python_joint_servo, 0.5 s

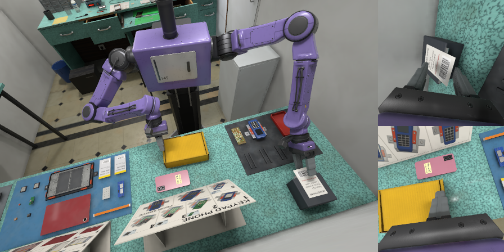R joints 43 43 120 137 -8 123 24, 423 -105 121, 49 5 -87, 11 -99 0, 0. L joints 140 48 -9 102 -19 20 57, 584 491 93, 76 11 -64, -63 -10 -77, 58. Torso joints 795. Base. Camera 806 65 821, -57 -4 -82, 7 99 -10
right.servo_j([0.757, 0.756, 2.102, 2.387, -0.138, 2.140, 0.421])
right.gripper.move(0.000)
left.servo_j([2.448, 0.837, -0.153, 1.782, -0.329, 0.345, 0.987])
left.gripper.move(0.058)
torso.move(0.795)
base.move(0.000, 0.000, 0.000)

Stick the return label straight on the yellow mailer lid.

right.servo_j([0.760, 0.750, 2.099, 2.379, -0.137, 2.141, 0.418])
left.servo_j([2.437, 0.838, -0.146, 1.773, -0.331, 0.343, 0.987])
left.gripper.move(0.000)
base.move(0.000, 0.000, 0.001)
